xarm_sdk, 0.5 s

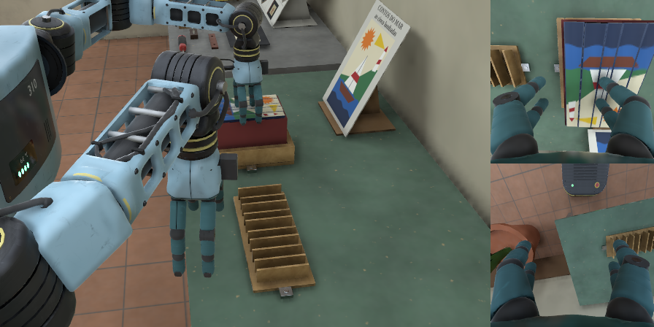R 392 -125 282, 0 0 -100, 0 100 0, 112, tips 19 -66 131, 19 66 131, -19 66 131, -19 -66 131. L 420 489 149, 1 -1 -100, -20 98 -1, 74, tips 19 45 131, 19 -45 131, -19 -45 131, -19 45 131. Base. Camera 496 -691 764, -6 84 -55, 100 6 -2
right.set_servo_cartesian([391.9, -125.0, 282.4, -180.0, -0.1, 180.0])
right.set_gripper_position(850)
right.move_thumb(18.6, -65.8, 131.2)
right.move_index(18.6, 65.7, 131.2)
right.move_middle(-18.6, 65.7, 131.2)
right.move_ring(-18.6, -65.7, 131.2)
left.set_servo_cartesian([419.8, 489.2, 149.3, -179.2, 0.2, -168.2])
left.set_gripper_position(564)
left.move_thumb(18.8, 45.2, 130.7)
left.move_index(18.6, -45.1, 131.2)
left.move_middle(-18.6, -45.3, 130.9)
left.move_ring(-18.6, 45.1, 131.2)
base.move(0.0, 0.0, 0.0)

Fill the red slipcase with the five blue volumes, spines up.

right.set_servo_cartesian([391.8, -125.1, 282.5, -180.0, -0.2, 180.0])
left.set_servo_cartesian([420.9, 460.1, 241.1, -179.6, 0.3, -168.2])
left.set_gripper_position(567)
left.move_thumb(18.8, 44.9, 130.6)
left.move_index(18.6, -45.6, 131.0)
left.move_middle(-18.6, -45.7, 130.9)
left.move_ring(-18.6, 45.6, 130.9)
base.move(0.1, -0.1, 0.0)
